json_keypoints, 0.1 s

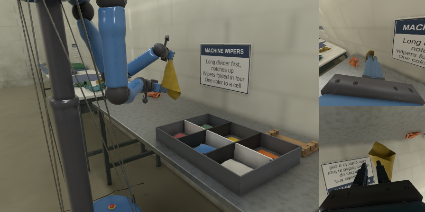R 469 75 193, 87 35 -35, -37 93 0, 28. L 588 151 389, 75 62 -23, 55 -77 -32, 2. Base. Camera -270 -1125 512, 49 82 -29, 85 -52 -5
{"right": {"points": [364.7, 33.6, 234.1, 478.1, 52.9, 192.7, 460.5, 97.3, 192.7]}, "left": {"points": [498.6, 75.9, 416.2, 594.4, 142.2, 385.5, 582.5, 159.1, 392.6]}, "base": [0.0, 0.0, 0.000]}

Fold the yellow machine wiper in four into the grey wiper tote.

{"right": {"points": [370.3, 47.0, 234.7, 486.4, 62.5, 199.1, 470.5, 107.6, 199.0]}, "left": {"points": [524.2, 55.2, 415.4, 612.0, 132.5, 386.6, 599.7, 146.7, 394.2]}, "base": [0.0, -0.1, 0.000]}
